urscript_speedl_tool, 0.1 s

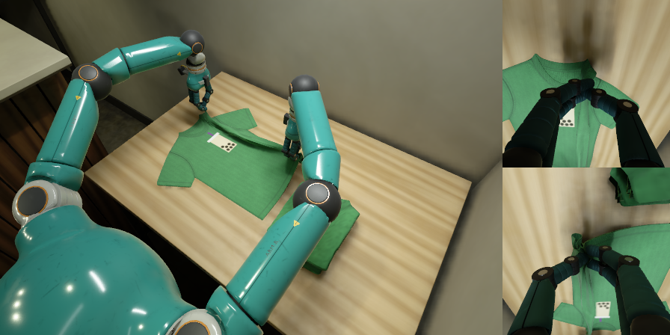R 120 701 617, 0 100 0, -59 0 -81, 0, tips 0 -6 142, 12 7 145, -12 7 144. L -183 701 845, 0 100 1, 60 0 80, 0, tips 0 1 140, 12 3 142, -12 -5 146. Base. Camera 1578, -1 78 62, 100 2 0

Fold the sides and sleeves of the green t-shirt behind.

speedl(in_tool([0.000, -0.001, -0.037, 0.00, 0.00, 0.00]), a=5) # right
rq_move(255) # right
set_thumb([0.000, 0.000, 0.000]) # right
set_index([0.000, 0.000, 0.000]) # right
set_middle([0.000, 0.000, 0.000]) # right
speedl(in_tool([0.001, 0.000, -0.041, 0.00, 0.00, 0.00]), a=5) # left
rq_move(255) # left
set_thumb([0.000, 0.011, -0.006]) # left
set_index([0.000, 0.000, 0.000]) # left
set_middle([0.000, 0.000, 0.000]) # left
set_base([0.000, 0.000, 0.00])
